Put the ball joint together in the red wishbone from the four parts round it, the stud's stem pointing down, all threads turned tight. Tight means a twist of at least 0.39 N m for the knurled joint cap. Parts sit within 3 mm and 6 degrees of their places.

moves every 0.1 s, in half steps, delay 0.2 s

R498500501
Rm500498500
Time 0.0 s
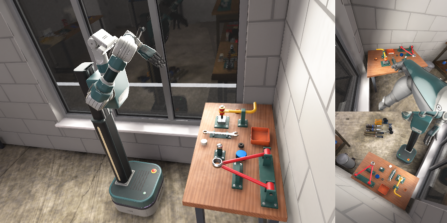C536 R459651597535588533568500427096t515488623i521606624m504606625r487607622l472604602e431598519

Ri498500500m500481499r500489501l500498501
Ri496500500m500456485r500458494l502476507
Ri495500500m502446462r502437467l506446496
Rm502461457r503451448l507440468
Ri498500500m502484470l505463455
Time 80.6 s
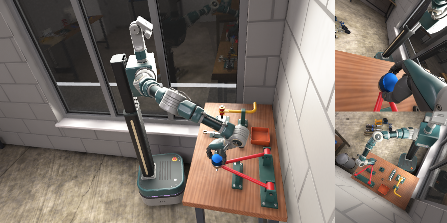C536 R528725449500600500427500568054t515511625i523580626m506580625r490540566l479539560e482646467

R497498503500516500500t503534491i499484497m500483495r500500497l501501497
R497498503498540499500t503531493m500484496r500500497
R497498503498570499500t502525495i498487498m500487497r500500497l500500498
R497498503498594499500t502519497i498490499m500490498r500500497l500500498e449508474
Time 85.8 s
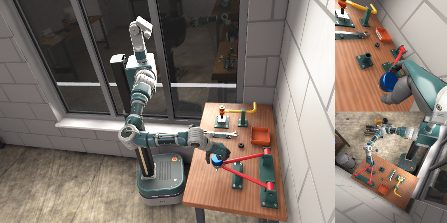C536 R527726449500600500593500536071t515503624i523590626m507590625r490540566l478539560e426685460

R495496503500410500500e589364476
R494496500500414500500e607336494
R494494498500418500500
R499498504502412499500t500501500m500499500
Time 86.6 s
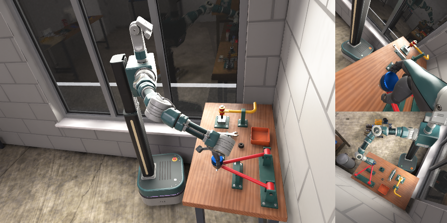C536 R528726448500600499489501599066t515507625i523588626m507587625r490540566l479539559e466647460

R495498503502418501500t500501500i500499500m500498500r499500500l500500501
R496498501500448500500t500503500i500498500m500498500l500500501
R498498501500476500500t499498500r500500501l500500501
hold
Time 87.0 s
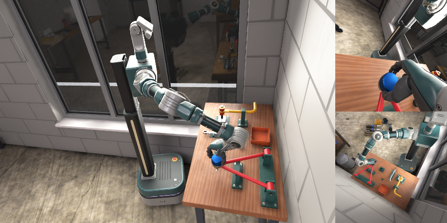C536 R528726449500600500429500570059t516511625i523585626m507584625r490540566l479539560e482646467

hold
Rt500504500i500496500m500495500
hold
Rt500504500i500495500m500495500
Rt500506499r500500499l500500499
R497498503t501523496i499490498m499489497r500500497l500500498
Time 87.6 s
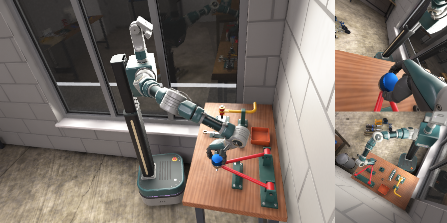C536 R528726449500600500427500568053t515512625i524580626m507581626r490540566l478539560e482646467

Rt503537490i499483497m499482495l501500497
R497498503500512500500r500500497e503502503
R497496503498534499500t502533492r500500497l501501497
R495496505498564499500t502528494i498486498m500485497r500500497
R495498503499590498500t501522496i498489499m500487498r500500497l500500498
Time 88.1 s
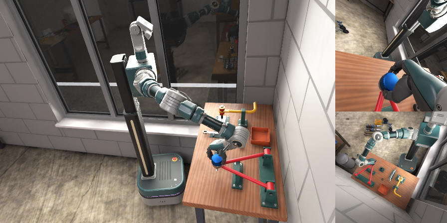C536 R528726448500600500434500575049t515515624i524579625m506580625r490540562l479540556e482646467

R497498503501606498500t501517497i499492499m500490498r500500497l500500498
R498498501498612499500t501513498i499494499m500492498l500500498e407512463
R496498501498612499500t501509499i499495500m500494499r500501497l500501498
R495500503498610499500t501508500l500501498e355578461
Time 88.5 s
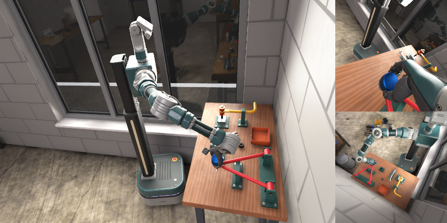C536 R528726449500600500485500599050t515514624i524579625m507580625r490540559l479540554e472647462

R497500505499608498500t501512498i499492499m500490498r500501499e349638476
R499500504498608499500t502518498i499490499m499489498r500502499l500501499
R499500502498610499500t502521497m499489498
R499498502498610499500t502520497
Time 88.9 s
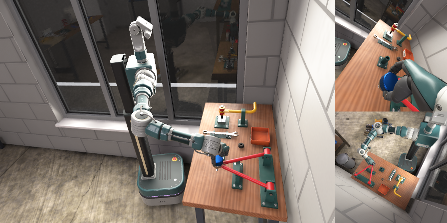C536 R528726449500600500557500582051t515514624i524579625m507580625r490541557l478541552e445661455

R498498499498608499500t501519497m500490498e426542520
R498498499498604499500t501518497i498492499e446526517
R498498501498602499500t501517498m500490498
R498498501498600499500
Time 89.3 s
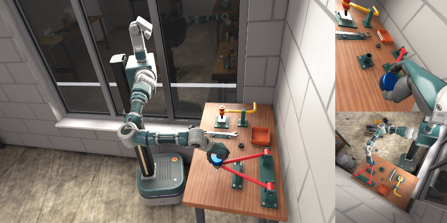C536 R528726449500600500599500514050t516514624i524579626m507580625r490542556l478542551e424681460

R498498501500600500500t501516498
R498500501500602500500m500490498
R498500501499604502500
R496498501499608502500
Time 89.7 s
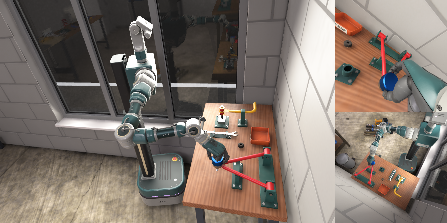C536 R528726449500600500590500456051t516514625i524579626m506580626r490542556l478542551e422683461

R496500501499612502500t500515498m500490498e592418473
R496500501499614502500
R494500500498616501500
R494498498498608501500
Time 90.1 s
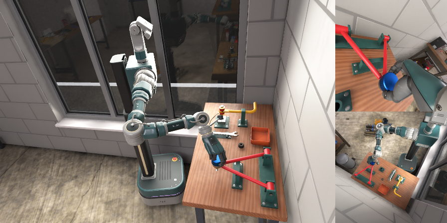C536 R528726449501600501528500404051t516514625i524580626m507580625r490542556l478542551e439668455

R494498500499592502500
R494498500500566500500t500509499i499496500m500495499
R493498502500540500500t500501500i500501500m500501500
R495498503500520500500t500499500
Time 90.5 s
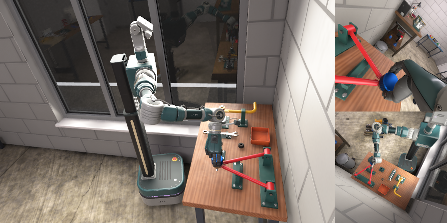C536 R528726449500600500470500405051t516514625i524579625m507580625r490542556l478542551e458648457

Ri500502500m500502500
R498498501t499499500i500502500m500503500
Rt499498500i500503500m500503500
Rt499497500i500503500m500503500
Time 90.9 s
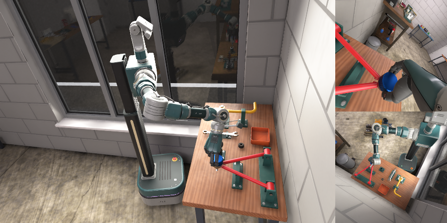C536 R528726449500600500457500409056t517511625i524582626m507582626r490542556l478542551e463645459

R499498502500496500500t499496500i500503500m500503500
R499498502500474500500t499493500i500507500m500507500r500499504l500500503
R498498501500448500500t499495500l501498505
R495498503502422501500r500498507l500499503
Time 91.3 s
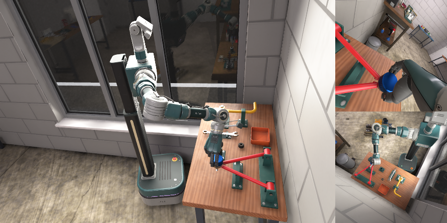C536 R528726449500600500463500407066t516506625i524587626m507587626r490542557l478542552e462645459

R497500503502406501500m499501500l501498504e381630479
R500502506502396499500r500499505e374660497
R499500504500392500500r500500502l501499503
R498496501498390499500r500500501l500500502
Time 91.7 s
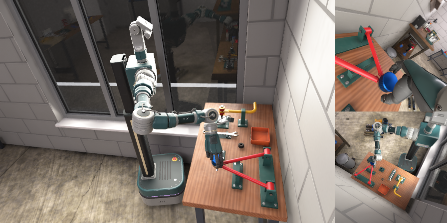C536 R528726449499600501513501401072t515503625i524590626m506591625r490540564l479540557e447659455

R498496499499390498500e416574529
R496500499499392498500
R496500499501396498500
R498500501500398500500
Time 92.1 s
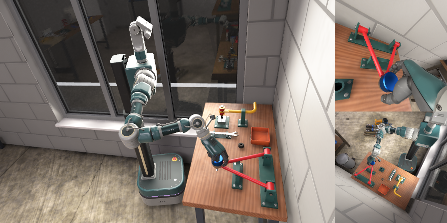C536 R528726449499600500577501437072t515503625i524590626m506591626r491540565l479539559e427682459

R499498502500402500500
R499498502500402500500
R499498502502400501500
R499498502502396501500
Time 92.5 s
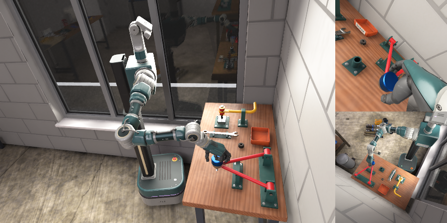C536 R527726449499600500600501509072t515503625i524590626m506591626r491540565l479539559e424683460

R499498502500392500500e577436475
R499498504501390498500
R497498503502392499500
R494494498502400501500e634342503
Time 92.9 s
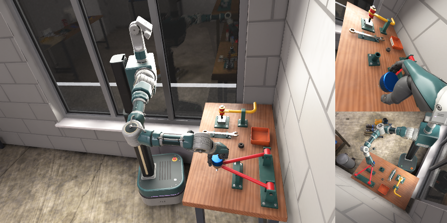C536 R528726449499600499568501573072t515503625i524590626m506591626r491540565l479539559e437672456

R495490495498402499500t500503500i500497500m500497500
R498498508502394501500t500505500i500498500
R502498509502386499500t500499500i500501500m500499500
R498500506502384501500t500503500i500497500m500497500
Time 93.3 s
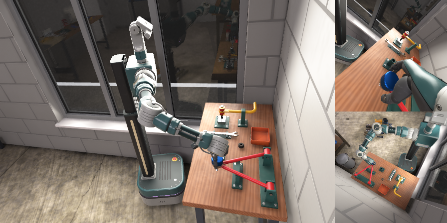C536 R527726448500600499515501599069t515504625i524589626m506589626r491540565l479539559e456651457

R497500503502390501500t500509500i499495500m500495499l500500499
R495498503502412501500t500499500i500501500m500499500l500500501e566496532
R495498503500438500500t500501500i500498500m500498500l500500501
R495496503500468500500t500510499i500494500m500494500l501500500
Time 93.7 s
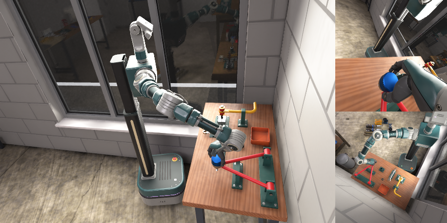C536 R528726449500600500437500578060t515510625i523586626m506585625r491540565l479539559e481646466

Rt500498500i500501500m500499500
Rt500498500i500499500m501500500
Rt501511499i500495499m500495499r500500499l500500499
Rt502530494i499485498m500486497r500500497l500500498
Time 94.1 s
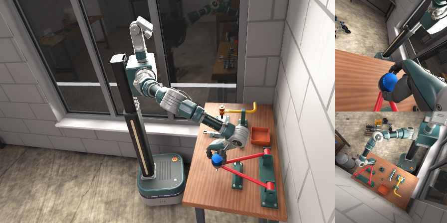C536 R528726449500600500427500568060t515509625i524585626m506583625r491540565l479539559e483645467

Rt503542488i498480497m499480495l500500497
Rt503538489i499484498m499482495r500500497
R497498505500508500500t502536490i499483497m500480495r500500497l500500498
R497498505498528499500t502531492i499486498m500484496l501501498
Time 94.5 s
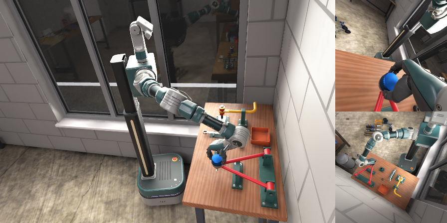C536 R528726448500600500427500568049t515515624i524579625m506580625r491540562l479539556e483645467

R497498505498554499500t501524495i498489499m500487498r499500497l501501498
R495498503498584499500t501518497i498493499m500490498l500501498
R495498503501604498500t500513498i499495500m500493499r500501497l500500498
R496498501499612498500t500510499i499497500m500494499r500501498l500500498e407506463
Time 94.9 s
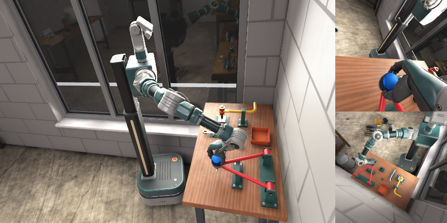C536 R528726449500600499453500588050t515514624i524579625m506580625r490540559l479540554e478646465

R496500501498612499500t501509499m500494499l500501498
R497500503498608499500t502511499i499495500m500492499r499501499e365560462
R497500503498606499500t502517498i499492499m499489498r500502499
R499502504499606498500t502520497i499490499m499488498e361654492
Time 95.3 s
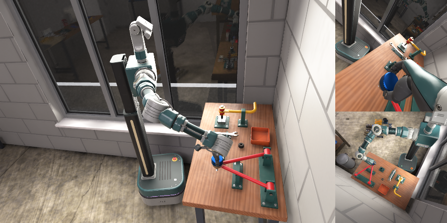C536 R528726449499600500518500598051t514514624i524580625m507581625r490541557l478541552e463647459

R501502504498606499500
R498500501498608499500i499492499
R498500501498608499500t501519497m500489498
R498500501498606499500
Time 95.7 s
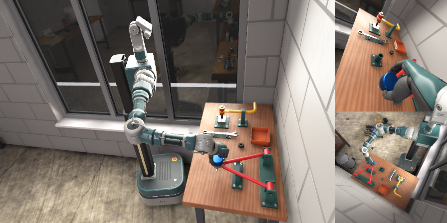C536 R528726449500600500584500554050t516514625i524579625m506580625r490542556l478541551e432677457

R498500499498600499500
R498500499498596499500t500518497m500490498r499501499
R498500501500594500500
R498500501500596500500
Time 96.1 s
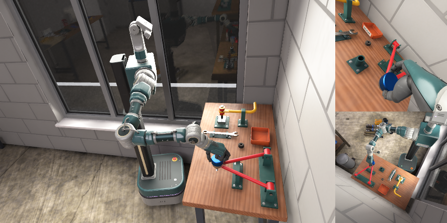C536 R528726449500600500600500496050t516514625i524580625m506580625r490542556l478541551e423683460

R498500499499600502500
R498500499499606502500t500517498m500489498
R498500501499610502500e578436473
R498500501500612500500
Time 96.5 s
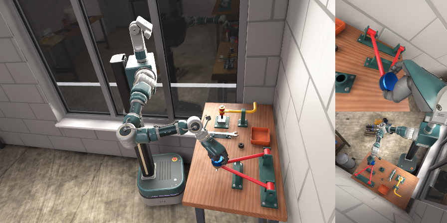C536 R528726449500600500570500429050t515515624i524580625m507580625r490543556l478541551e427681459

R496500501498614499500i499492499
R494498500498614499500
R494498498498602501500
R494498500499584502500t500514498i499494499m499492498
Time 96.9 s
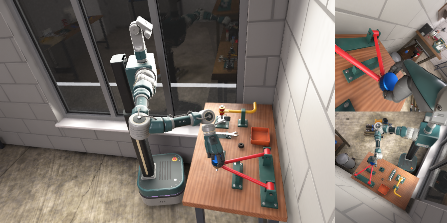C536 R528726449501600500510500401051t516514625i524580625m507580625r490543556l478541551e442666455

R495498503500556500500t500506500i500498500m500497500
R495498503502532499500t500501500i500501500m500501500
Rt499500500i500502500m500502500
Rt500499500i500503500m500503500
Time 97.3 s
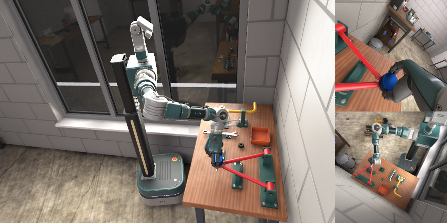C536 R528726449500600499459499409053t516512625i524580625m507580626r490543556l478541551e463644459

R499500502500500500500i500503500m500503500
Rt499498500i500504500m500504500
R499500504
hold
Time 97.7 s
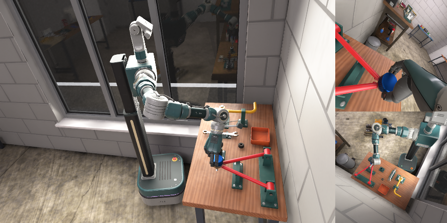C536 R527726448500600499457499410058t517510625i524583625m507583625r490543556l478541551e463644460

R499500504500488500500t499495499i500505500m500505500r500498504l500499502
R499498502500464500500t499495499i499505500m500505500r500499504l500498505e462528486
R498498501502438501500r500498507l500499504
R496498501502418499500m499502500
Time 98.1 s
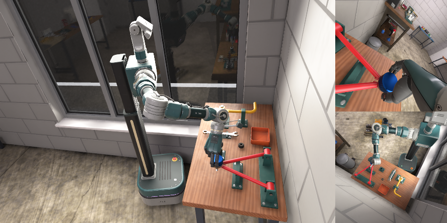C536 R528726449499600499462499407066t516506625i524587625m507588625r490542558l478541552e463644459

R499500504502404499500i500501500r500501503l501500502e378636484
R500502506501396498500r500500502
R497500503500392500500r500500502l500500502
R498498501498390499500l500500502e403602530
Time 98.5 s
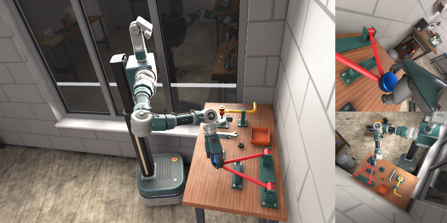C536 R528726449500600501528501404072t515504624i524590625m506591625r490541564l478540557e439669456

R498496499498390499500r500499501
R498498499501394498500r500499501
R498498501501400498500
R498500501501404498500l501499501
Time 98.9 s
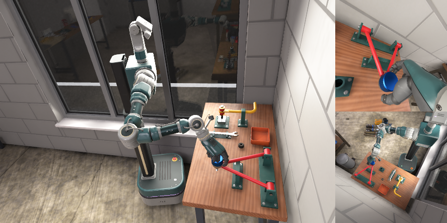C536 R528726449499600500586501448072t515504624i524590625m506591625r490540566l478540559e424684461

R499498502500404500500
R500498500500402500500
R499498502500398500500
R499500502502396501500e561458479
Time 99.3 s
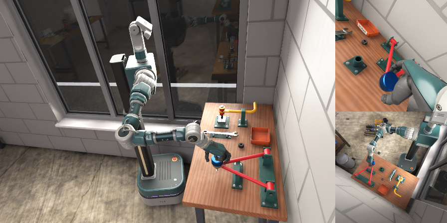C536 R527726449499600500599501512072t515504624i524590625m506591625r490540566l479539560e424683460

R499498504502392501500e580426474
R499498504502390501500
R497496503502394501500
R495492497501404498500e633352505
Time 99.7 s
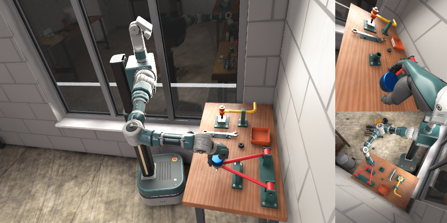C536 R528727449499600500573501569072t515504624i524590625m506591625r490540566l479539560e434676457

R497492497501406498500t500503500i500499500
R496500507502396499500t500507501i500497501m500497500r500501499l500500499
R500500508502386501500t500504500i500495500m500496500r500501500l500501500
R498500508502384501500t500501500i500499500m500499500l500501500
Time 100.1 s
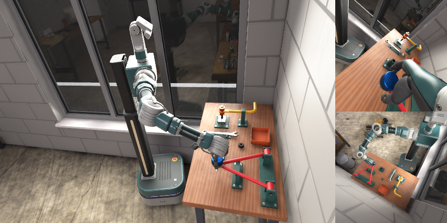C536 R527726448500600499503501600068t515506624i524589625m506590625r490540566l479539559e464648459

R497498505502392501500t500510500i500496500m500496500r500500499l500500499
R495496503502414501500t500501500i500499500m500499500r500499500l500499500e562496531
R496498501500442500500t500502500m500498500
R495498503500470500500t500511499i500494500m500494499r500500499l501500499
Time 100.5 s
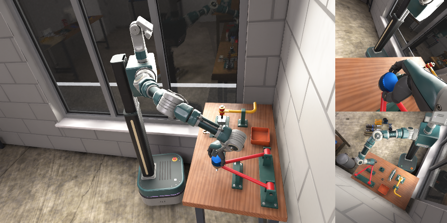C536 R528726449500600500436500577058t516512625i524585626m506586626r490540565l478539559e481646466

Rt501522497i499489499m500489498r500500497l501501497
Rt499498500i500499500m500499500r500500501l500500501
Rt499502500i500499500m500499501r500500502l500500502
Rt500515498i500492499m500493499r500501500l500500501
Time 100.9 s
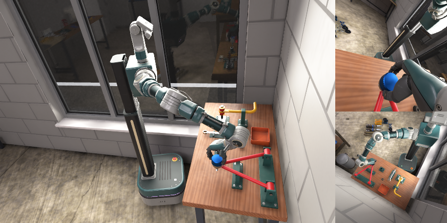C536 R528726448500600501426500568051t516514624i523580625m506581625r490540564l479539557e483645468

R497498503t502530494i499485498m500486497r500500497l501500497
Rt503537490i499483497m500484495r500500497
R497498503498510499500t502533492i499486498m500486497r500500497l501500497
R497498503498530499500t502530493r500500497l501500498
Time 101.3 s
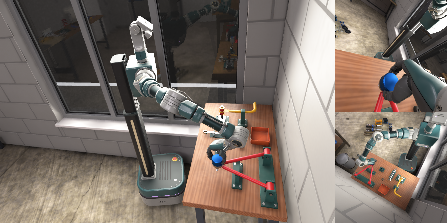C536 R528726449500600500427500568050t515514624i524579625m506580625r490540563l479539557e483645467

R497498503498558499500t502526495i498488499m500488498r500500497l500500498
R497498503500584500500t502521496i499490499m500491498r500500497l500500498
R497498503501602498500t501516498i499492499m500493499l500501498e436506468
R495498503499610498500t501513498i499494499m499494499r500501497l500501498
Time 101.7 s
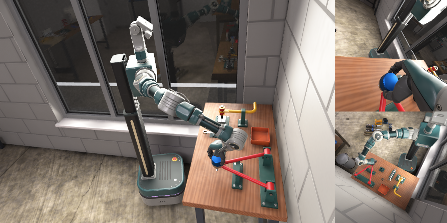C536 R528726449500600500455500589050t515514624i524579625m507580625r490540560l479539554e478647465

R496498501498612499500t501511499m499495499l500501498
R495500503498610499500m499494499e358570458
R497500503498608499500t502514498i499492499m500491498r499501499l500501499
R499500504498606499500t502518497i499490499m500490498e361652494
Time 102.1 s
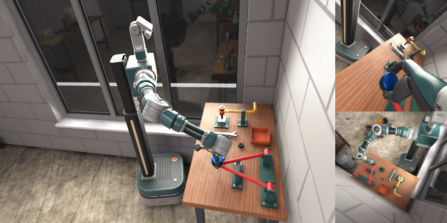C536 R528726449499600500528500596051t515514624i524580625m506581625r490541557l479540552e455651457

R501500504498606499500t503519497i499489499m500489498r500502499
R498500501498608499500t502521496
R498498501498608499500t502520497l500501500
R498498501498606499500m500491498
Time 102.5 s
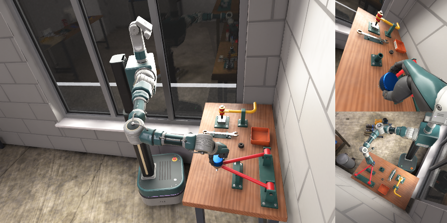C536 R528726449500600500579500561050t516514624i524579625m506580625r490542556l478541551e436673456

R498500501498602499500t502521497m500490498e465554524
R498500501498604499500t503534491i498483497m499484496r499500501l501500500e486574529
R499498502500606500500t504541487i497478496m499479494r499500500
R500498500500608500500e524524504
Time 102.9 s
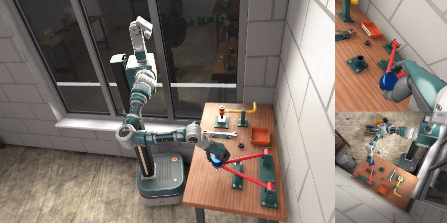C536 R528726449500600500600500494050t516515624i524579625m507581625r490543556l478542551e423684461

R498498499498610499500
R498498499498614501500t504538489
R498500499499614502500t504534490i498480496m499481495e578454473
R496500499500602500500t504531492i498483497m499483496e579426469
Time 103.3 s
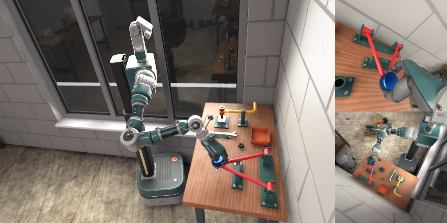C536 R528726449500600500570500428049t515516624i524579625m506581625r490543556l478542551e426692463

R494498498498584499500t507528494i498485498m499485497
R492498498498568499500t510525495i497487498m499487497
R490498497500558500500t511522496i497489498
R492498500502548501500t513521496i496490498m499488497
